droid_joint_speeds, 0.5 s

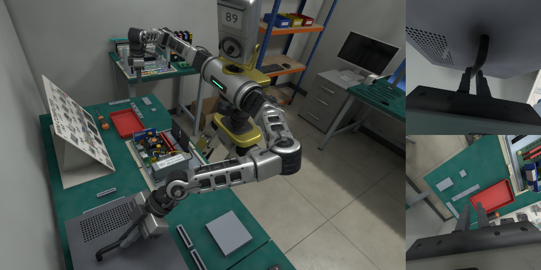R joints 106 78 -86 120 -77 105 -121, 341 -331 220, 0 0 -100, 25 97 0, 16. L joints 109 56 -122 82 78 -35 -143, 640 373 158, 70 -1 -71, 0 100 -1, 13. Torso joints 373. Base. Camera 677 675 777, -47 -60 -64, -84 52 13

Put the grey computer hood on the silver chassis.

[0.00, 0.01, 0.00, 0.00, 0.00, 0.00, 0.00, 0.85, 0.39, 0.07, 0.07, 0.22, 0.11, -0.38, -0.01, 1.00, 0.001, 0.000, 0.000, 0.000]
